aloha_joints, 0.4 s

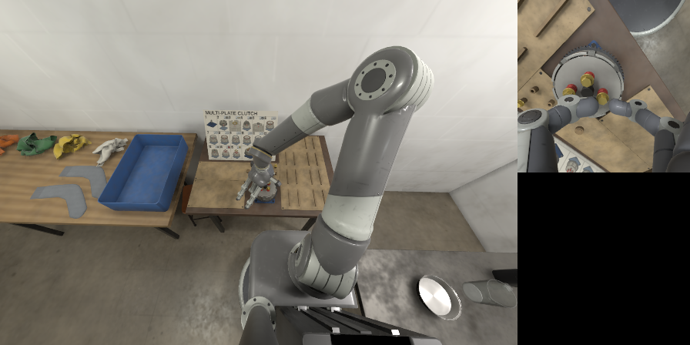R joints 20 36 49 132 -62 40 -78, 420 156 113, 0 0 -100, -73 69 0, 12, tips 0 -19 158, 30 125 157, 0 17 160, -30 124 157. Torso joints 844. Camera 10 158 874, 55 1 -84, 3 -100 0
[0.352, 0.629, 0.850, 2.296, -1.087, 0.691, -1.358, 0.08, 0.000, -0.019, 0.158, 0.030, 0.125, 0.157, 0.000, 0.017, 0.160, -0.030, 0.124, 0.157, 0.844]

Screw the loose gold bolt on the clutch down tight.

[0.376, 0.655, 0.877, 2.296, -1.138, 0.710, -1.614, 0.08, 0.000, -0.019, 0.158, 0.030, 0.125, 0.157, 0.000, 0.017, 0.160, -0.030, 0.123, 0.158, 0.844]
